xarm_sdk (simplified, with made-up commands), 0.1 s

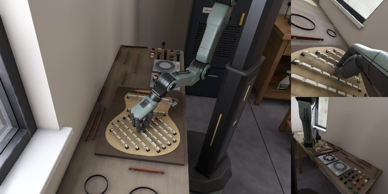R 86 601 50, 2 8 -100, 29 95 8, 0, tips 20 45 149, 22 65 151, 8 54 76, -14 51 68. Base. Camera -423 1206 865, 50 -61 -61, -75 -66 5
arm.set_servo_cartesian([86.3, 600.6, 49.9, 175.3, -0.3, 163.0])
arm.set_gripper_position(0)
arm.move_thumb(19.8, 44.8, 148.9)
arm.move_index(21.9, 65.0, 150.9)
arm.move_middle(7.9, 53.8, 76.1)
arm.move_ring(-13.7, 51.4, 67.7)
base.move(0.0, 0.0, 0.0)

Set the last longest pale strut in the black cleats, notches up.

arm.set_servo_cartesian([86.2, 599.3, 49.5, 175.7, -0.1, 163.3])
arm.move_thumb(20.5, 52.9, 146.4)
arm.move_index(23.0, 56.4, 148.2)
arm.move_middle(7.9, 53.4, 76.3)
arm.move_ring(-13.6, 50.5, 68.2)
base.move(0.1, 0.0, 0.0)
